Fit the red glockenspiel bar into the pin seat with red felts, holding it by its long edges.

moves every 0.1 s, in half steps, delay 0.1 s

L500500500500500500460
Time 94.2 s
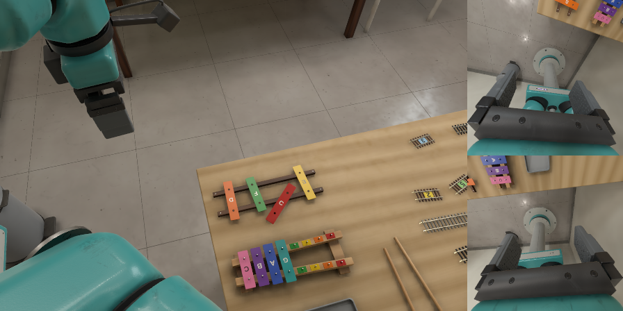C557 R495603247500600500533500406094 L459586327501600500533499406094

L509510499500498500460
L524526498499492502460
L544546497499488504460
L561564497500484504460
L568572495500480504467
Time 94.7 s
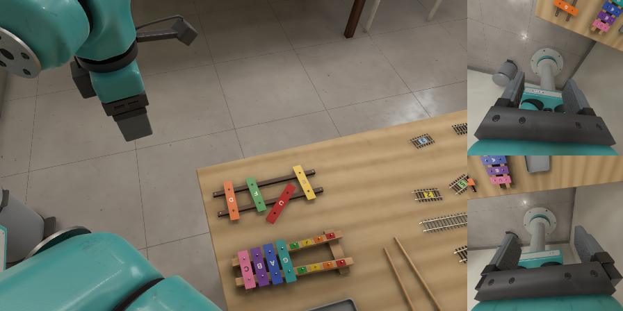C557 R495603247500600500533500406094 L468596327498600499541500409058

L570574494499478504500
L570576496498480506500
L570576496500480506500
L572576495500480504500
L572574495499480504500
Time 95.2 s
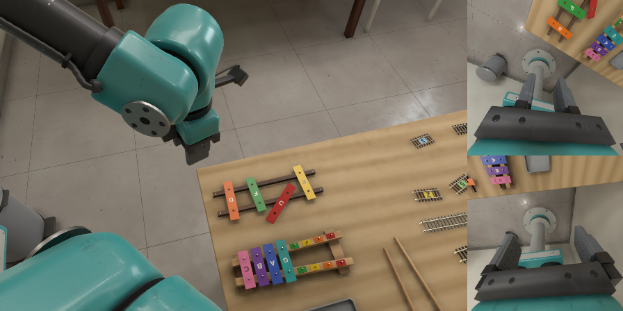C557 R495603247500600500533500406094 L486614326493600498557502418034

L572576497499480504500
L570574494500480504500
L570574494500478504500
L570574494499478504500
L570576496499480504500
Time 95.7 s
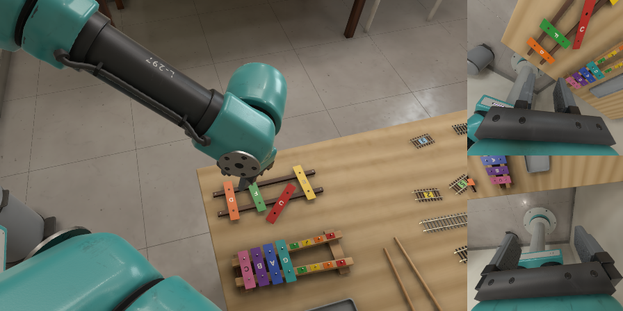C557 R495603247500600500533500406094 L507637324489599495573505432034

L570574496500482504500
L566570494500484504500
L560566494499484502500
L548554496500488500500
L532538499500494500500
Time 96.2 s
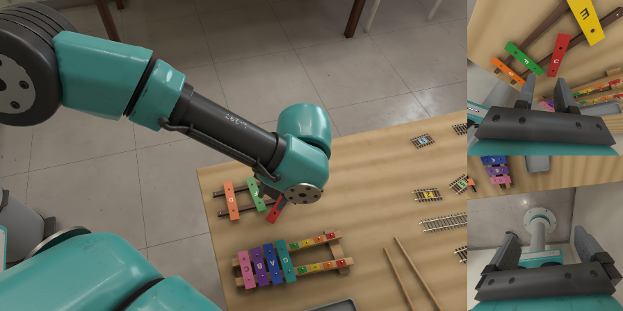C557 R495603247500600500533500406094 L524655323486599492582507444034

L520522499500496500500
L511510500
L504504500
L502500501500500500500
L500500500
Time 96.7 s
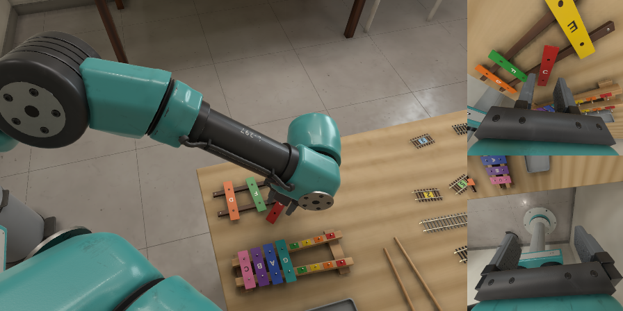C557 R495603247500600500533500406094 L527658323486599492583507445034

hold
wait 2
L501504503498500506500
L500510504498498510500
L500518506498498510500
L499518504497500508500
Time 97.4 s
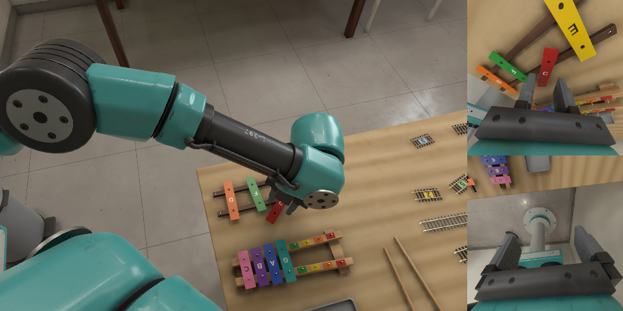C557 R495603247500600500533500406094 L527660324481598491583511446034

L499518504498500506500
L499514502
L500508500
hold
L500502500
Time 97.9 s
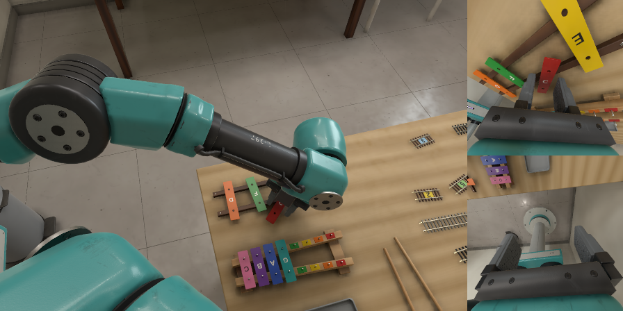C557 R495603247500600500533500406094 L527663324478597490583513446034

hold
L500500500500500500483
hold
hold
hold
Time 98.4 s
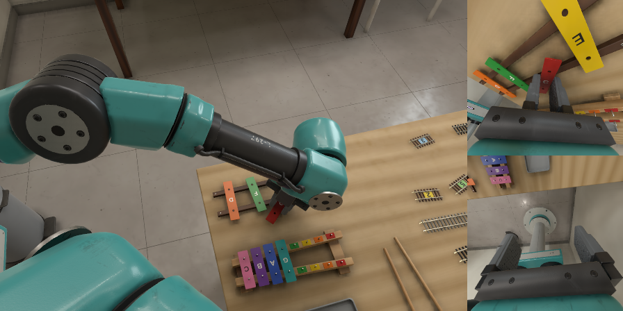C557 R495603247500600500533500406094 L527663324478597490583513446019

hold
L500502500500500500497
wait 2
L503478499500498500500
L504454495498496499500
L514442484497488497500
L525444473495478496500
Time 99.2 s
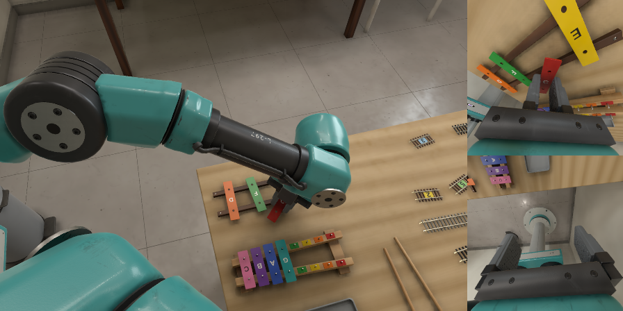C557 R495603247500600500533500406094 L528657323479597489584512448019

L535460464492470497500
L538482461492466497500
L539496459493464495500
L539496459491464495500
L539498457491464495500
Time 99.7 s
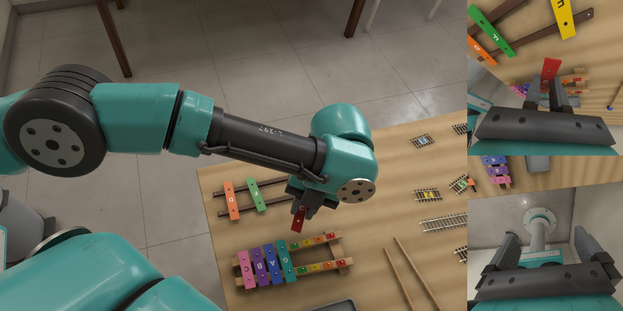C557 R495603247500600500533500406094 L536650314487597479596507471019

L541498458493464495500
L541498460493464495500
L541500460491464495500
L538504461491466495500
L534512466492470497500
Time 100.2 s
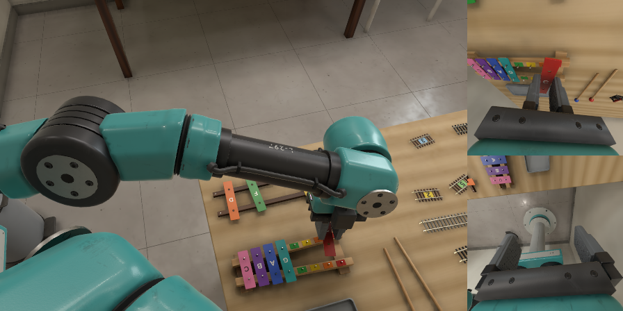C557 R495603247500600500533500406094 L547649303500595469600502505019

L524522477495478496500
L510532489497486497500
L503522499
L502512501
L500504500500500500500
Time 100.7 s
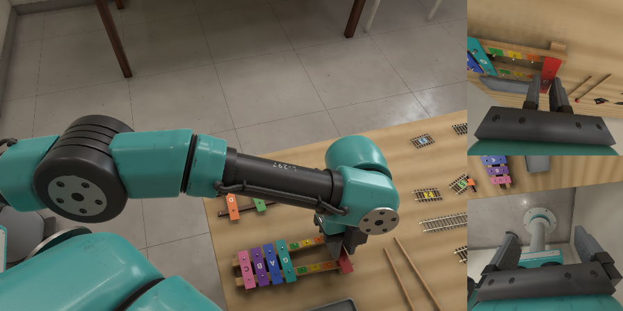C557 R495603247500600500533500406094 L552655298508594466597500523019

hold
hold
hold
L500502500
L499506502502502501500
L499508502504502501500
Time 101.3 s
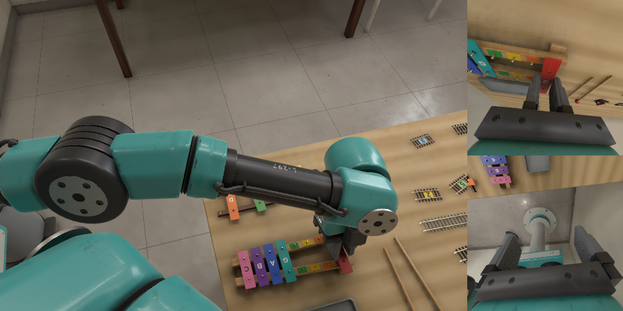C557 R495603247500600500533500406094 L552656298508594466597500523019

L500508500
L501508498
L500510500
L500510500
L500510500
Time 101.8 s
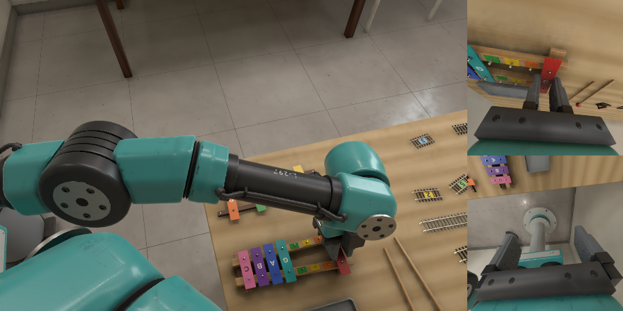C557 R495603247500600500533500406094 L552658298507594467598500522019

hold
hold
L502502501500500500515
hold
hold
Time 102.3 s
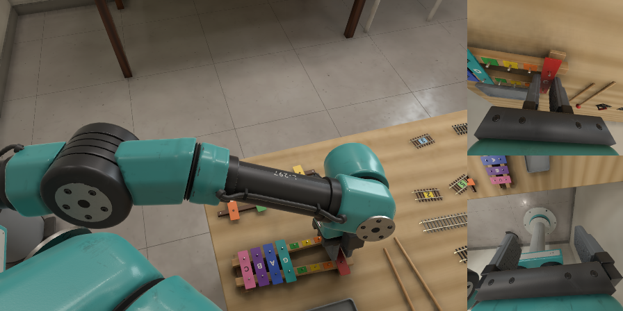C557 R495603247500600500533500406094 L553659298507594467598500522019

hold
hold
hold
hold
L500498500
hold
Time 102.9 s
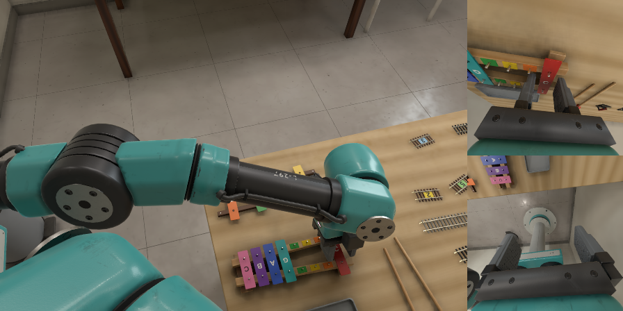C557 R495603247500600500533500406094 L553659298507594467598500522034

hold
hold
L499482504
L496464505
L487448506
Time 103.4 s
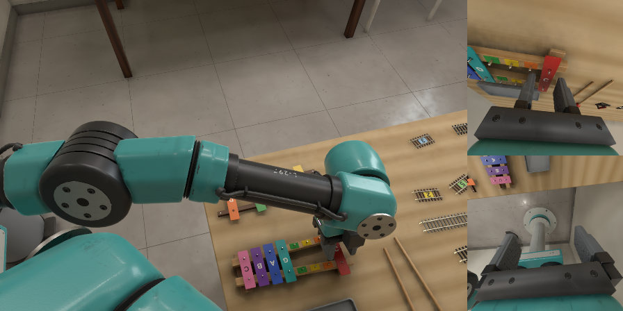C557 R495603247500600500533500406094 L552655299507594467598500522034

L476442506
L464434506
L452440502
L460454500
L472470500
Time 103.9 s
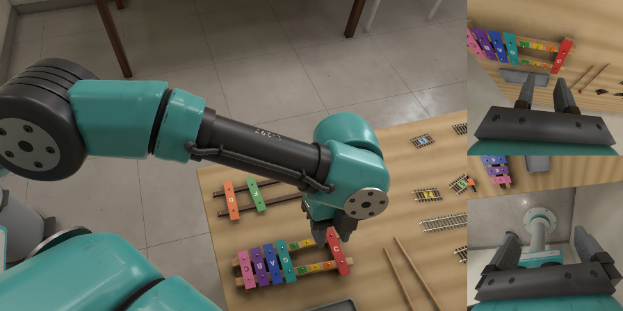C557 R495603247500600500533500406094 L543640299507594467598500522034

L485486499
L496494500
L500500500
hold
hold
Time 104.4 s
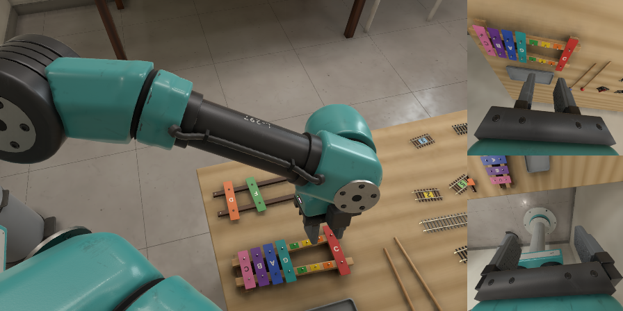C557 R495603247500600500533500406094 L541638299507594467598500522034

hold
hold
hold
hold
hold
